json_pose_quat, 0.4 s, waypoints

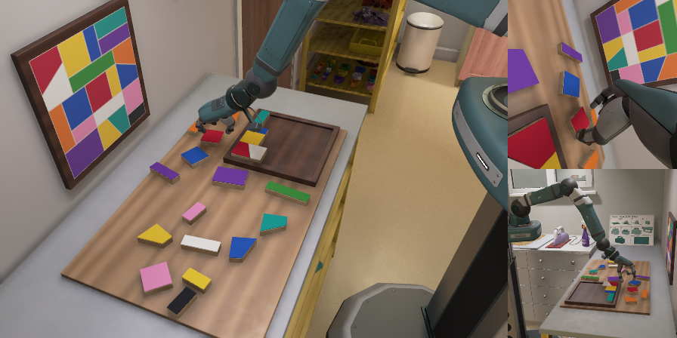R 638 -287 76, 5 -42 -91, 100 4 3, 33, tips 15 14 124, 15 79 125, 7 43 74. Base. Camera 492 621 746, 3 -75 -66, -100 -5 0
{"arm": {"position": [0.638, -0.287, 0.076], "rotation": [0.166, 0.679, 0.702, -0.136], "gripper": 0.033, "thumb": [0.015, 0.014, 0.124], "index": [0.015, 0.079, 0.125], "middle": [0.007, 0.043, 0.074]}, "base": [0.000, 0.000, 0.000]}

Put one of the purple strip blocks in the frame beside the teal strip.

{"arm": {"position": [0.752, -0.172, 0.056], "rotation": [0.151, 0.611, 0.768, -0.118], "index": [0.015, 0.080, 0.125]}}
